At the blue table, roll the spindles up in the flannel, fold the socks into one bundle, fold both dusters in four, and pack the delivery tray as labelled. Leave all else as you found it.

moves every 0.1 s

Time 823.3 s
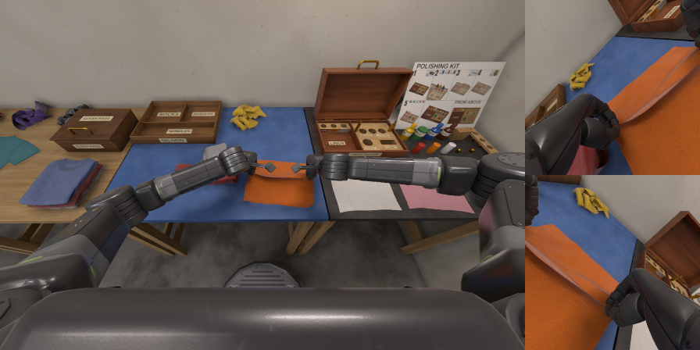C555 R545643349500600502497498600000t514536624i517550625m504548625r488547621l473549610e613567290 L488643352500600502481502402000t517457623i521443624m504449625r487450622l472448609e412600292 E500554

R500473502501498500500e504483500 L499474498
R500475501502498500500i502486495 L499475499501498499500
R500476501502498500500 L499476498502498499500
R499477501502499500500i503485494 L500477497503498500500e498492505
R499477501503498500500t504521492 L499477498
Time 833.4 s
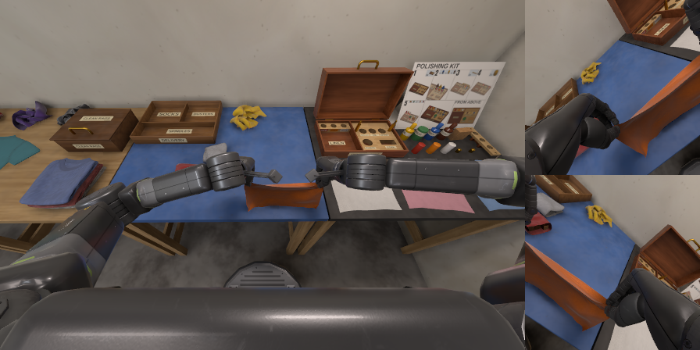C555 R546623328499600499491501600000t514535624i517549625m504547625r488547621l473549610e623557280 L488624327500600499488499401000t517457623i521443624m504449626r487450621l472448609e409598292 E500554

R499513516496500499500 L499512516496500501500
R499514517496500500500 L499514517496500501500
R500514517496500500500 L499514517496500500500
R500513516496500499500 L500514516496500500500
R499513515496500499500 L500513515496500500500
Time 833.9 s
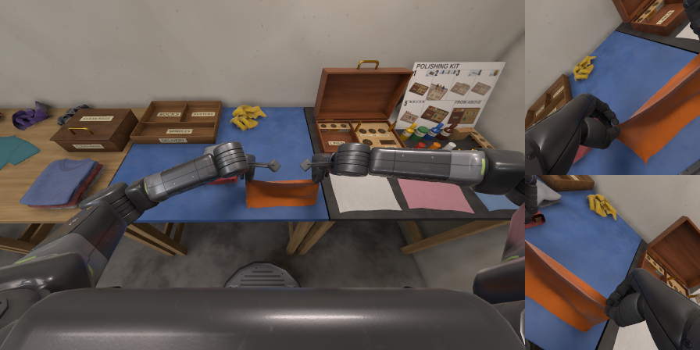C555 R546631336501600491491509599000t514535624i517549625m504547625r488547621l473549610e619559286 L488631336499600491488491401000t517457623i521443624m504449626r487450621l472448609e411598292 E500554

R499513515496500500500 L499513515497500500500
R499513515497500500500 L499514515497500500500
R499513514497500499500 L499514514497500501500
R499514514497500499500 L499514513497500501500
R500514513497500500500e490502510 L500513513497500500500
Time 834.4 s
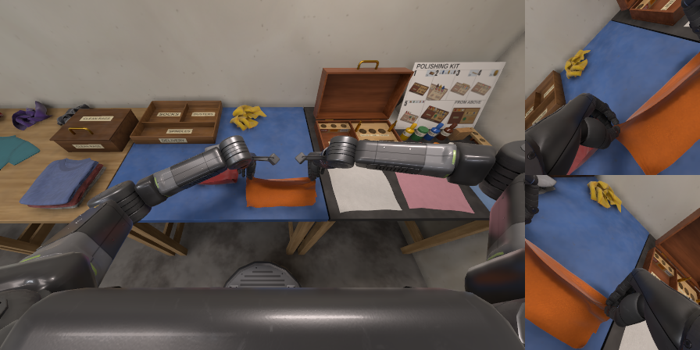C555 R546639344502599484491516598000t514535624i517549625m504547625r488547621l473549610e613562291 L488639344498599484488484402000t517457623i521443624m504449625r487450621l472448609e414599294 E500554

R499514512497500500500 L500513513497500500500
R499512513498500500500 L499513513497500500500
R499512512497500499500 L499513512497500500500
R500511511497500499500 L499512511498500500500
R499509510498500500500 L500509509498500500500
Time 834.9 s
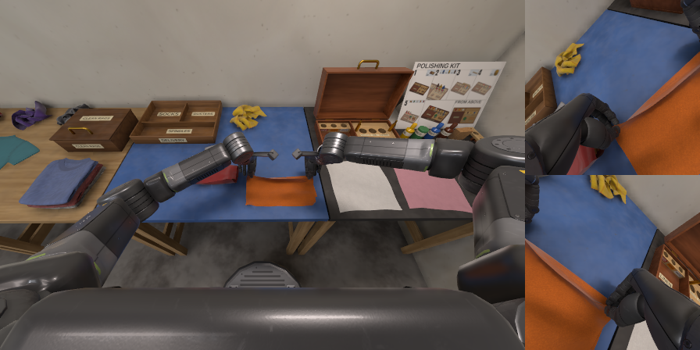C555 R546646351502598478491522597000t514535624i517549625m504547625r488547621l473549610e608564296 L488647351498598478488478403000t517457623i521443624m504449625r487450621l472448609e419599295 E500554

R500508509499500500500 L499508508
R500507508499500500500 L499507508499500500500
R499507507499500500500 L499507507
R499505506499500500500 L500505507499500500500
R499504505 L499504506e505496504
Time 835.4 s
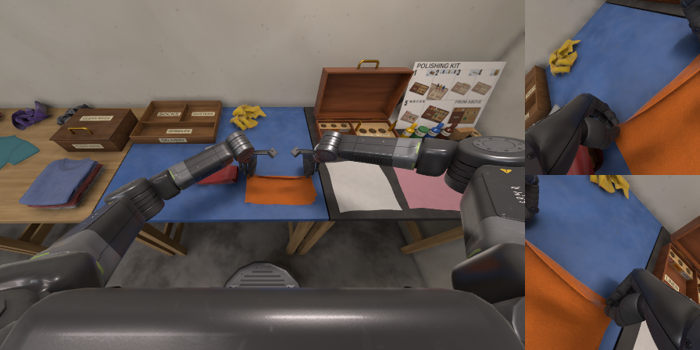C555 R546651355502597475491525596000t514535624i517549625m504547625r488547621l473549610e604566298 L488651355498597475488475404000t517457622i521443624m504449625r487450621l472448609e422599296 E500554

R500502503 L499502503
R499500500500500499500 L499500500500500500500
hold
R500498499500500500500
hold
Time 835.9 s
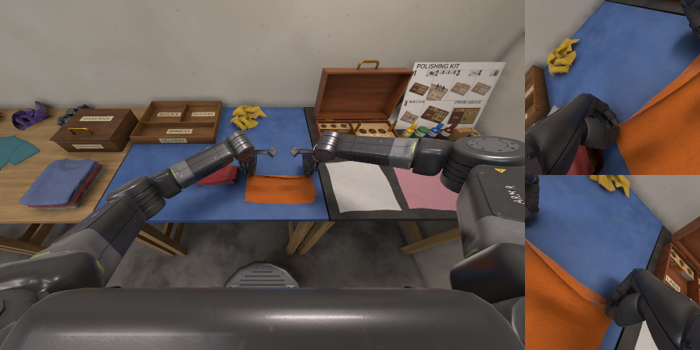C555 R546652356502597475491525596000t514535624i517549625m504547625r488547621l473549610e603566299 L488652356498597474488474404000t517457622i521443624m504449626r487450621l472448609e422598297 E500554

R500499500
Ri502487495
Rt503514495i503494498m501502499r499505501l498505500
R499499500t502500498i503507500m500514501r499513501l498512501
R499499502t501490500i503518501m500519502r499518501l499519501
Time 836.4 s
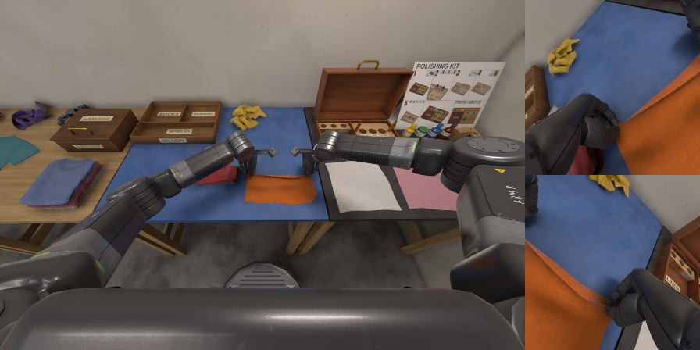C555 R546652357502597475491525596000t515536624i519551626m504551625r487552622l471554610e603567299 L488652356498597475488474404000t517457622i521443624m504449625r487450621l472448609e422598297 E500554

R499498503501500500500t500487501i502520500m500515501r500518500l501517500
R499498504503500500500m500511500r501511499
R500498506504500500500t500495500i501506499r501506499l501505499
R500497508505500500500t500499500i500501500
R500496509505500500500
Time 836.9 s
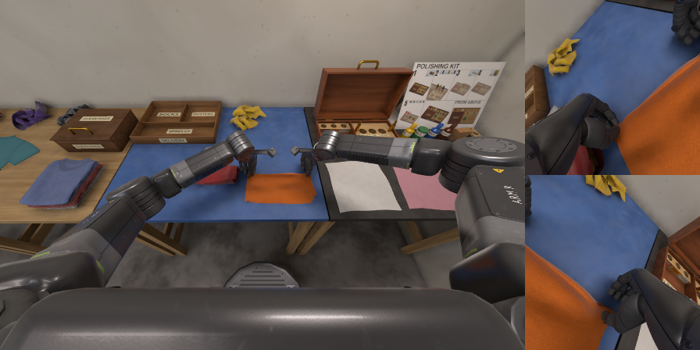C555 R546651360502598480491520598030t515524624i521569625m504569626r488570621l472571610e603567299 L488652356498597475488474404000t517457622i521443624m504449626r487450621l472448609e422598297 E500554

R499493509505498500500
R499490509505497501500
R500487507505497501500
R501486504505496501500
R500485500504491501500e507490497
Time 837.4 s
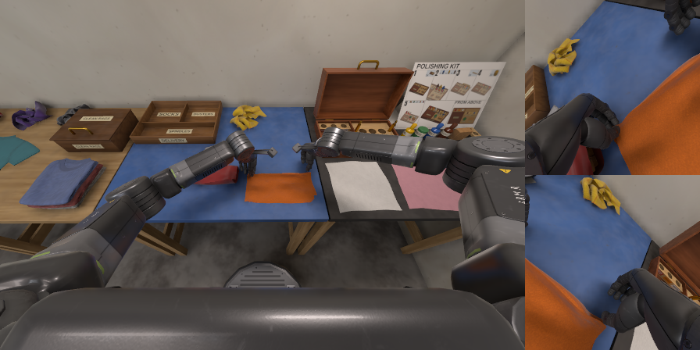C555 R546647365501599488487512598031t515524624i521569626m504569626r488570621l472571610e605566298 L488652356498597475488474404000t517457622i521443624m504449626r487450621l472448609e422598297 E500554

R500484496503487501500
R500483492503485501500
R500482488503485501500
R500481483503484501500
R501481482503485501500
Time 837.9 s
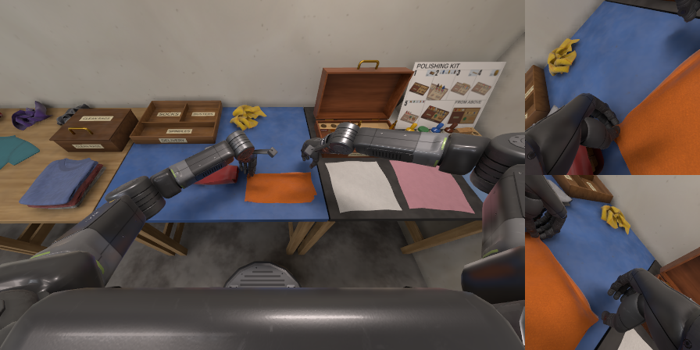C555 R546638361502600495460505591031t515524624i521569626m504569626r488570621l472571610e612560293 L488652356498597475488474404000t517457622i521443624m504449626r487450621l472448609e422598297 E500554

R500488487502491500500
hold
hold
hold
hold
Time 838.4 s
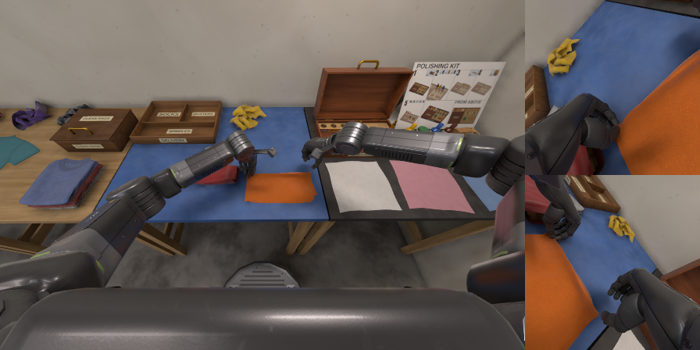C555 R547635358502600497453503588031t515524624i521569626m504569626r488570621l472571610e614558291 L488652356498597475488474404000t517457622i521443624m504449626r487450621l472448609e422598297 E500554

R499499491500493500500
R498500483501487500500
R497500481501484500500
R496501481501484499500
R497501483501484499500e504494496
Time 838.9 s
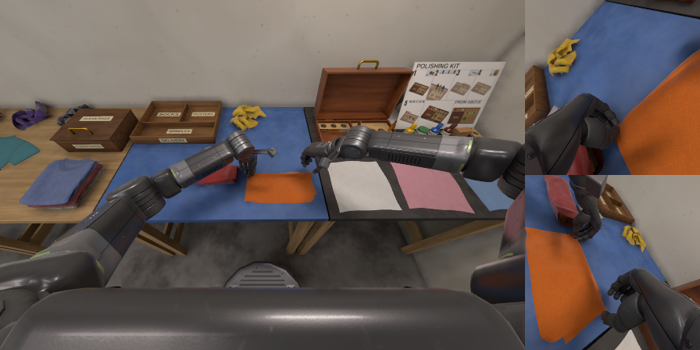C555 R546636352503600499437503578031t515524624i521569626m504569626r488570621l472571610e617557288 L488652356498597475488475404000t517457622i521443624m504449626r487450621l472448609e422598297 E500554

R496501482501484500500e504494496
R496502483501484500500
R496503482501484499500
R496502483502484499500
R496503483502484499500
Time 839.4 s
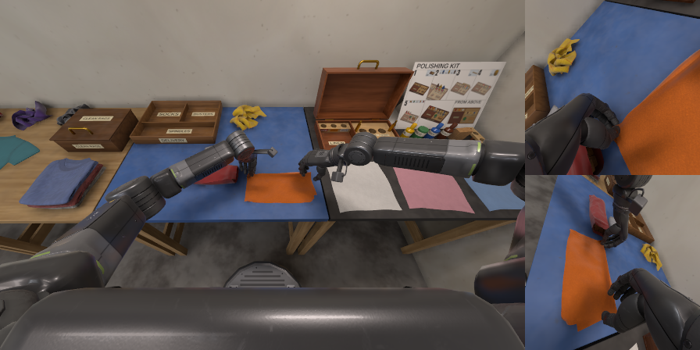C555 R544637342504600503416502554031t515524624i521569626m504569626r488570621l472571610e619556286 L488652356498597475488474404000t517457622i521443624m504449626r487450621l472448609e422598297 E500554

R496504483501485500500
R495504482502485500500
R495505481502485500500
R495506482502485499500
R495507483502486499500e500502500
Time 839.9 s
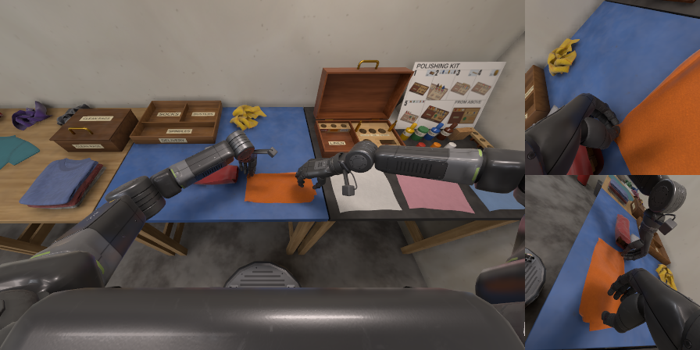C555 R543640334503600506405501531031t515524624i521569626m504569626r488570621l472571610e620558284 L488652356498597475488474404000t517457622i521443624m504449626r487450621l472448609e422598297 E500554

R495508484503486500500
R496508487503485500500
R497508490502486500500
R498509493501489500500
R499510495501492500500
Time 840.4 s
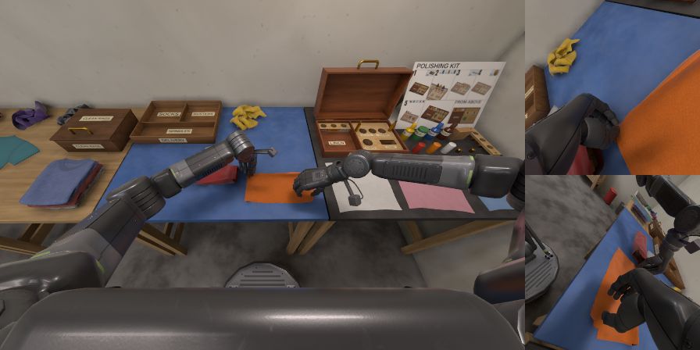C555 R541645328501599512400500504031t515524624i521569626m504569626r488570621l472571610e620561284 L488652356498597475488474404000t517457622i521443624m504449626r487450621l472448609e422598297 E500554

R499511496502494500500
R499511497502495499500
R499509498
R499507499500499500500
R499507499
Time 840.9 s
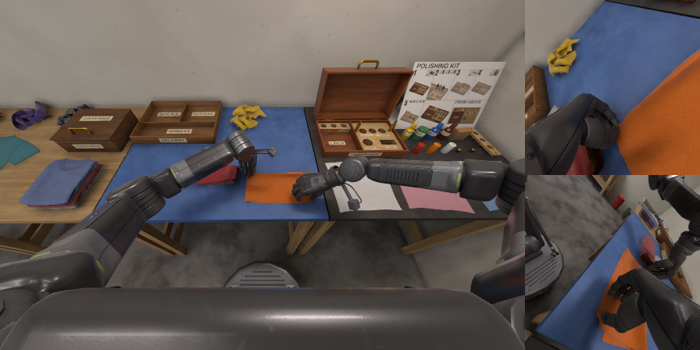C555 R541651327500599514400501496031t515524624i521569626m504569626r488570621l472571610e619565284 L488652356498597475488474404000t517457622i521443624m504449626r487450621l472448609e422598297 E500554

R499506499
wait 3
R499500500
R499501500
R499502499
Ri500501500
hold
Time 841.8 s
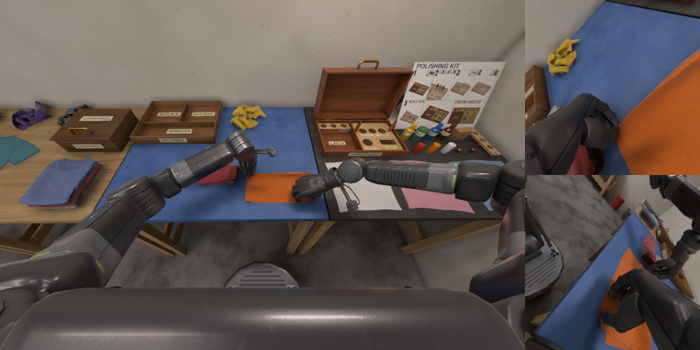C555 R540653327500599514400500496030t515524624i521568625m504569626r488570621l472571610e618566285 L488652357498597475488474404000t517457622i521443624m504449626r487450621l472448609e422598297 E500554

hold
Rt500506500i500496500m500494500r500495500l500495500
hold
Rm500494500l500495500
Rt500505500i500496500m500494500r500495500l500494500
Rt500504500i500496500m500494500l500494500
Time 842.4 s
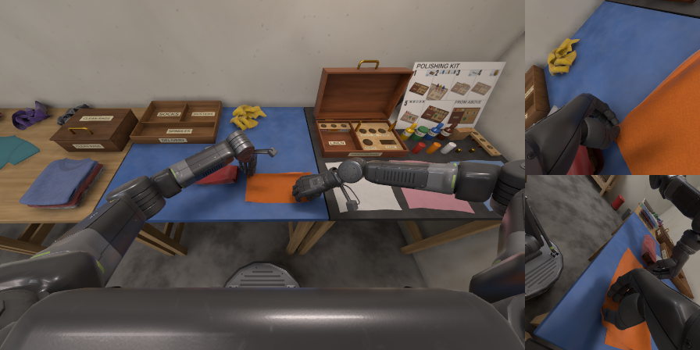C555 R540653327500599514400500496019t515530625i521565625m504562626r488565621l472565610e618566285 L488652357498597475488474404000t517457622i521443624m504449626r487450621l472448609e422598297 E500554

R501502499t500504500i500496500m500494500r500495500l500494500
Rt500505500i500495500m500494500r500495500l500494500
Rt500505500i500495500m500494500r500495500l500494500
R501501498t500505500i500495500m500494500r500495500l500494500
R501502498t500506500i500494500m500494500r500495500l501494500
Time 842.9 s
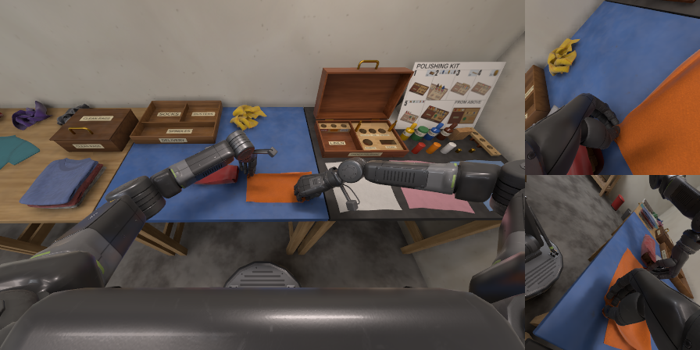C555 R540653327500599514400500496006t515536625i521560626m504553626r488557622l472556610e618566285 L488652357498597475488474404000t517457622i521443624m504449626r487450621l472448609e422598297 E500554

Rt500506500i500494500m500494500r500495500l501494500
Rt501507499i500493499m500495499r500495500l500495499
Rt500508499i500493499r500495500
Rt500506499i500493499r500495500
Rt501504498i500495499r500496500
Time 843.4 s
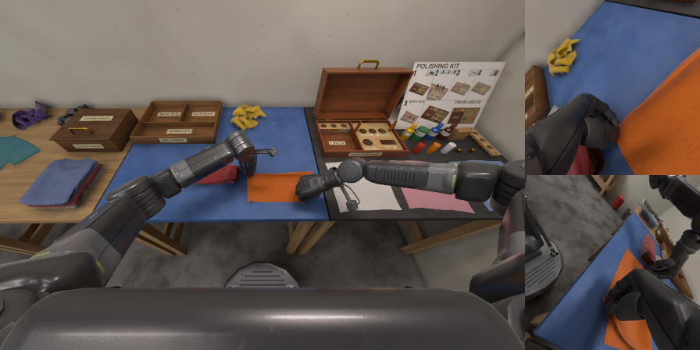C555 R540653327500599514400500496000t514539626i521555626m503550627r487550622l472549609e618566285 L488652357498597475488474404000t517457622i521443624m504449626r487450621l472448609e422598297 E500554

Rt501512496i500494498m501494497
R501502498t502520493i499491496m501492496
Rt503526490i499488495m501491495
hold
hold
hold
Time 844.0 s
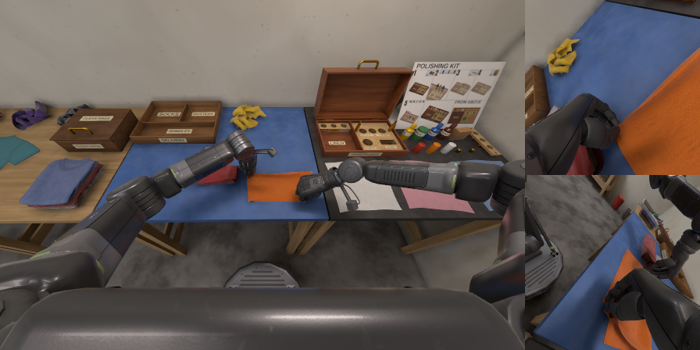C555 R540653327500599514400500496000t515541625i521554626m502549626r487547622l472549609e618566285 L488652357498597475488475404000t517457622i521443624m504449626r487450621l472448609e422598297 E500554

hold
hold
hold
R500503498
R500502498
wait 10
R499495500
R497488503500502500500
R495483506
R495482507500502500500
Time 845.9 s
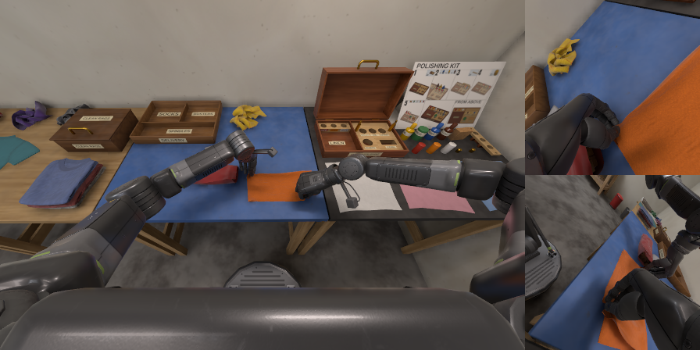C555 R540649329500599514400500498000t516541625i521554626m502549626r487547622l472549609e618564285 L488652356498597475488474404000t517457622i521443624m504449626r487450621l472448609e422598297 E500554

R494482508499502500500
R494482510499502500500
R494482513499502500500
R494483514
R494486515498501500500
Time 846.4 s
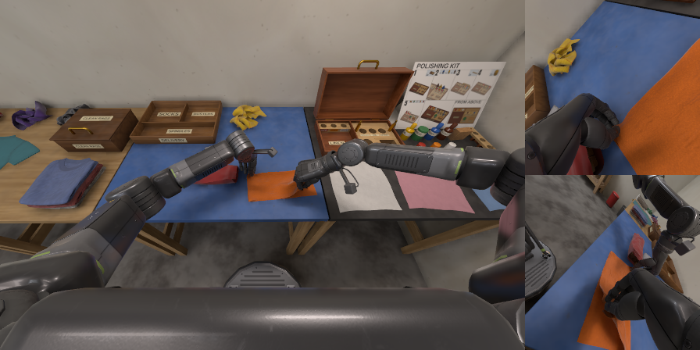C555 R537640335500599512400500501000t516541625i521554626m502549626r487547622l472549609e616561288 L488652356498597475488474404000t517457622i521443624m504449626r487450621l472448609e422598297 E500554

R495489514498502500500e492494510
R498493514
R499495515499502500500
R501497515498502500500
R502498515
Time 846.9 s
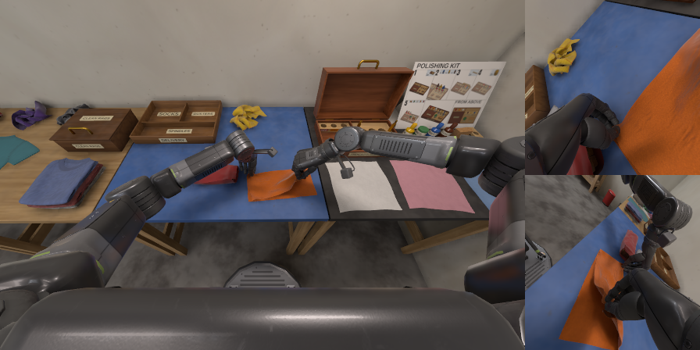C555 R536637343501600508400500504000t516541625i521554626m502549626r487547622l472549609e613560292 L488652356498597475488474404000t517457622i521443624m504449626r487450621l472448609e422598297 E500554

R503498516499501500500
R504498515499502500500
R502498509
hold
hold
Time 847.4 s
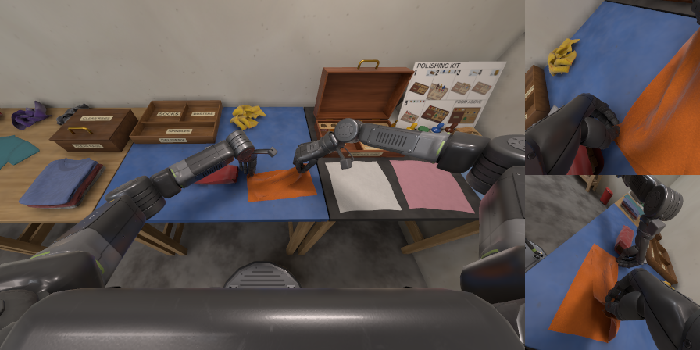C555 R538636349501600507400500506000t516541625i521554626m502549626r487547622l472549609e610562294 L488652356498597475488474404000t517457622i521443624m504449626r487450621l472448609e422598297 E500554

hold
hold
hold
hold
R499502491501498500500
R498505483502496500500
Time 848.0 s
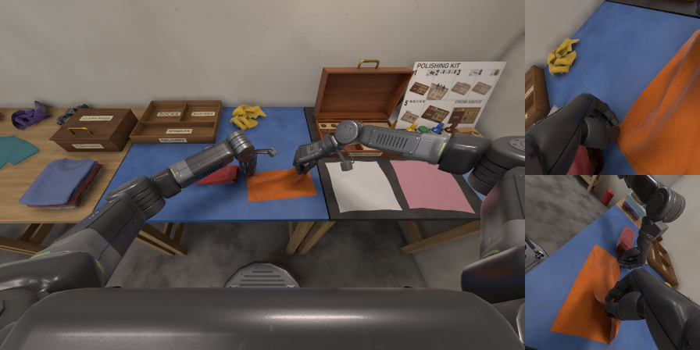C555 R538637348500600507400500505000t516541625i521554626m502549626r487547622l472549609e611562293 L488652356498597475488474404000t517457622i521443624m504449626r487450621l472448609e422598297 E500554

R498507479502495500500
R498508480502495500500e505499495
R500510481503496500500e505499495
R502512481503496500500e506504493
R503514482502495500500
